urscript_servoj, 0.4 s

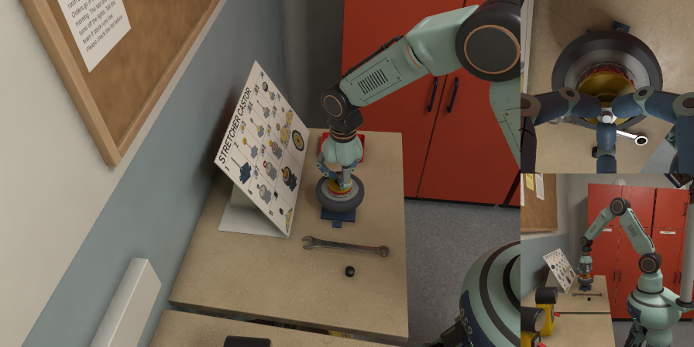R joints 52 24 110 6 43 155, 281 -369 113, 0 -1 -100, -85 52 -1, 12, tips 0 -14 132, 13 6 131, -13 6 131. Torso joints 308. Base. Camera 499 322 886, -2 -70 -71, -98 14 -11
servoj([0.9119, 0.4205, 1.9134, 0.1047, 0.7443, 2.7054])
rq_move(233)
set_thumb([0.000, -0.014, 0.132])
set_index([0.013, 0.006, 0.131])
set_middle([-0.013, 0.006, 0.131])
set_torso([0.308])
set_base([0.000, 0.000, 0.0000])

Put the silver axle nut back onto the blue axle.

servoj([0.9107, 0.4222, 1.9138, 0.1025, 0.7425, 2.9292])
rq_move(219)
set_thumb([0.000, -0.019, 0.132])
set_index([0.017, 0.008, 0.132])
set_middle([-0.016, 0.008, 0.131])
